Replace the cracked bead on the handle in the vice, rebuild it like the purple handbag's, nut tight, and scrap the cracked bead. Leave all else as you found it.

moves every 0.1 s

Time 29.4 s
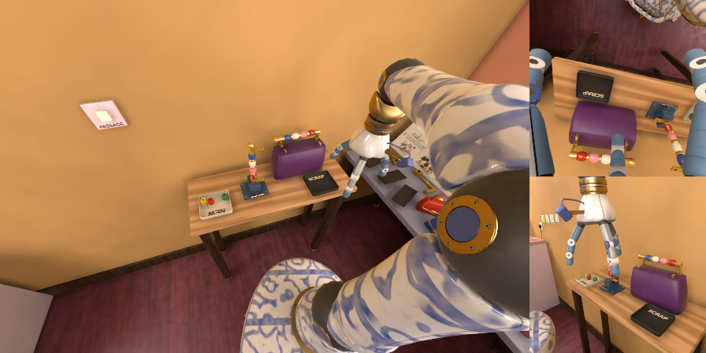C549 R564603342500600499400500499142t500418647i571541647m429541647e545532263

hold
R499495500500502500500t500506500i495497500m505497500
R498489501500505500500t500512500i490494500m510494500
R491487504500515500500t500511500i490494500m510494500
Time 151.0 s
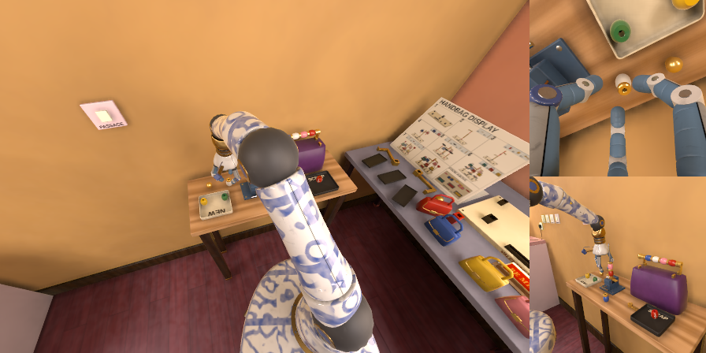C549 R464651378495600504425494566039t500473647i523513647m476514646e501557308

R493514520496502495500
R497514509499501498500
R499507502
R500502501
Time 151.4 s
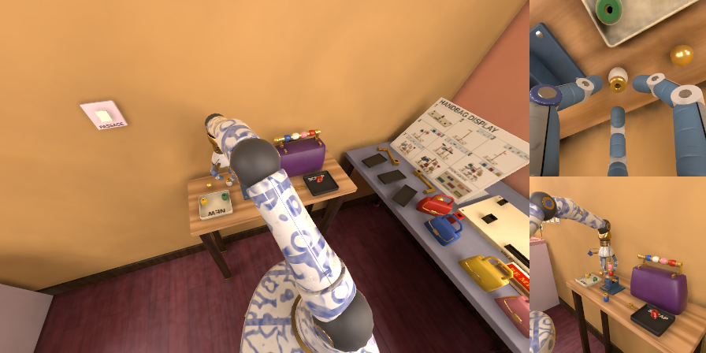C549 R462656384500600500426500568039t500473647i523513647m476514646e496566315

hold
hold
R500506499
R500513499
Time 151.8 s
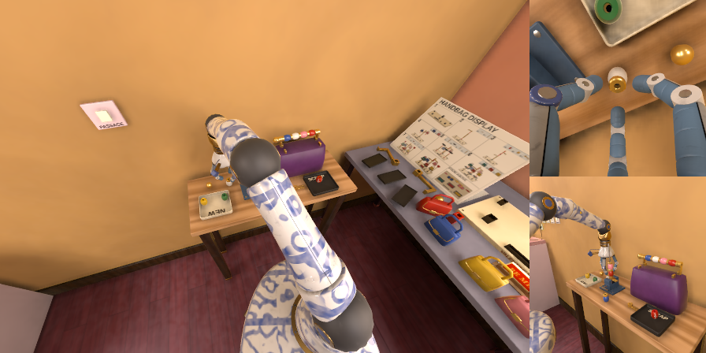C549 R462657384500600500426500567039t500473647i523513647m476514646e496567315

R499517500
R500517500
R500514500
R500510500
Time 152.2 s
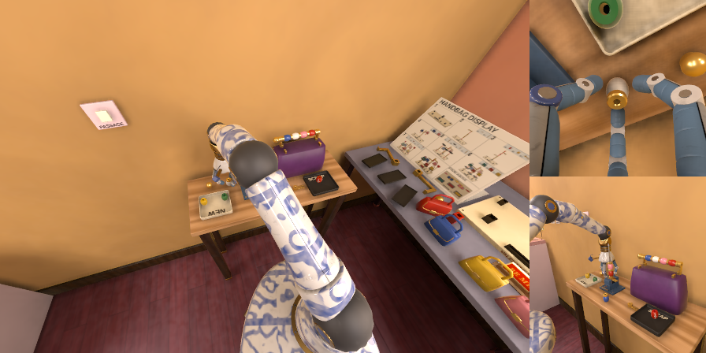C549 R461665384500600500426500567039t500473647i523513647m476514646e495569317

R500505500
hold
hold
R501500501t500504500i497498500m502499500
Rt500506500i496497500m504498500
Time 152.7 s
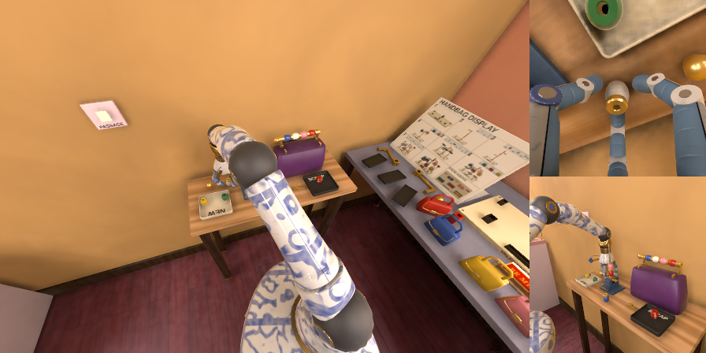C549 R462666384500600500426500567038t500473647i523513647m477514646e495570317

Rt500506500i496497500
R501500500t500506500i495497500m504498500
Rt500506500i495498500m504497500
Rt500506500i495498500m504497500
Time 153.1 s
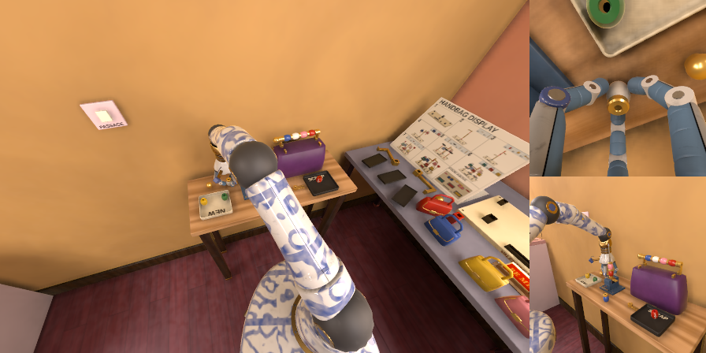C549 R462666384500600500426500567025t500481647i518510647m481511647e495570317

Rt500500499i500500499m504497500
Rt500505497i494496496m506497497
Rt500510495i487492493m512493494
R500498500m511494494
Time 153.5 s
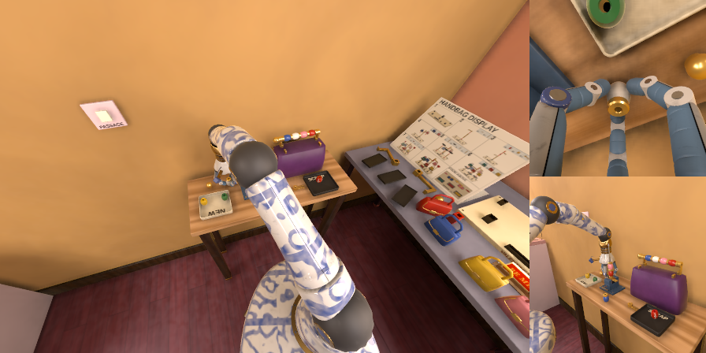C549 R462666384500600500426500567022t500482646i517509646m483510646e495570317

R500489500i488493495
R501479499
R503468496
R505459493
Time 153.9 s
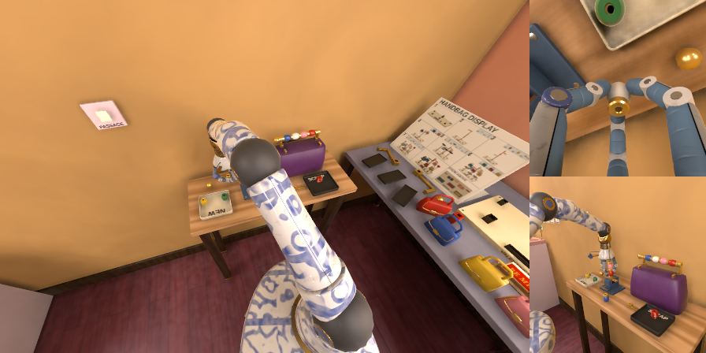C549 R462658383500600501426499567022t500483646i517509646m483510646e497566315

R508454490499500499500
R511453488t500511495i487492493m512493493
R513453488i485491492m514492492e511478482
R515453489t500513494i484491491m516491491e511480482
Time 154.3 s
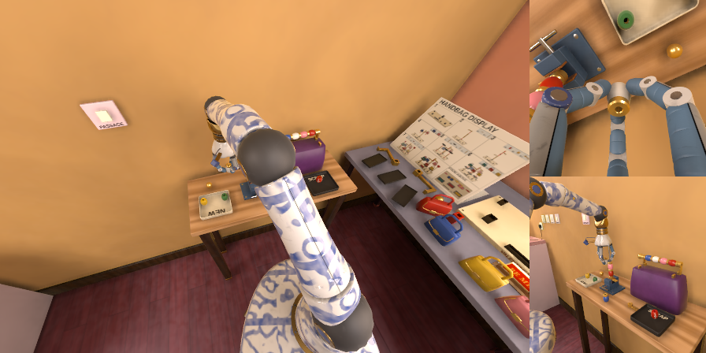C549 R467637379500600500426500567021t500483646i517509646m483510646e502555307

R516454490m515492492
R517454491
R519454494
R521455497
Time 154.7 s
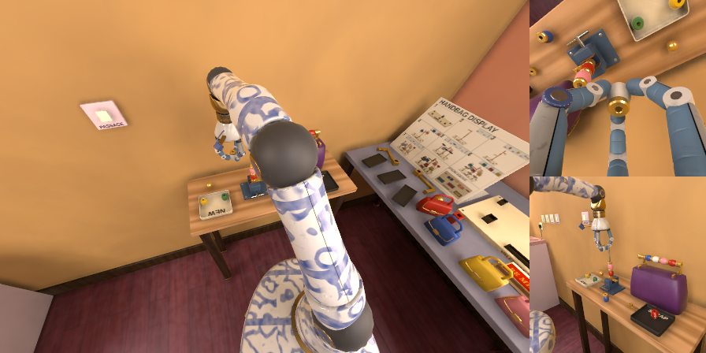C549 R474616375500600500426500567021t500483646i516509646m483510646e508548301

R525460500
R529466503
R526479506
R522491506
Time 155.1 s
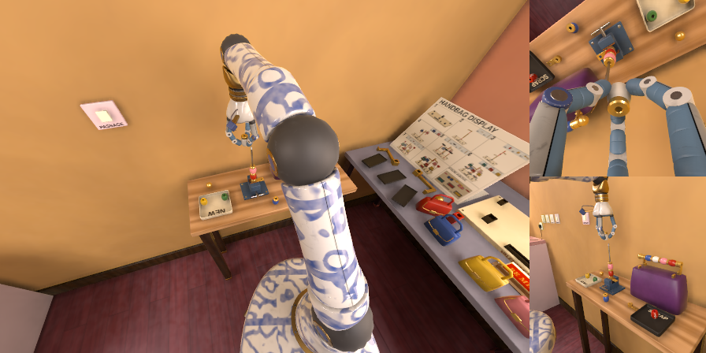C549 R486602376500600500426500567021t500483646i516509646m483510646e514545300

R513502504500500500500
R505507501
R501506500
hold
